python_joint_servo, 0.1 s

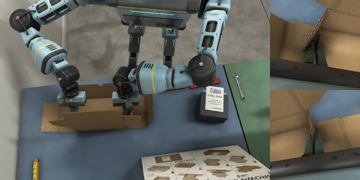R joints 92 63 -78 117 45 -60 54, 558 -292 43, 60 9 -79, 14 -99 0, 2. L joints 115 -3 -107 89 59 -83 107, 511 -66 19, 47 11 -88, 15 -99 -4, 5. Torso joints 386. Base. Camera 836 38 1098, -38 -7 -92, -13 99 -3
right.servo_j([1.609, 1.108, -1.367, 2.040, 0.780, -1.041, 0.948])
right.gripper.move(0.002)
left.servo_j([2.010, -0.049, -1.861, 1.551, 1.031, -1.443, 1.863])
left.gripper.move(0.005)
torso.move(0.386)
base.move(0.000, 0.000, 0.000)

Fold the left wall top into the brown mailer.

right.servo_j([1.601, 1.106, -1.371, 2.033, 0.777, -1.036, 0.951])
right.gripper.move(0.000)
left.servo_j([2.066, -0.022, -1.800, 1.598, 1.095, -1.491, 1.832])
left.gripper.move(0.011)
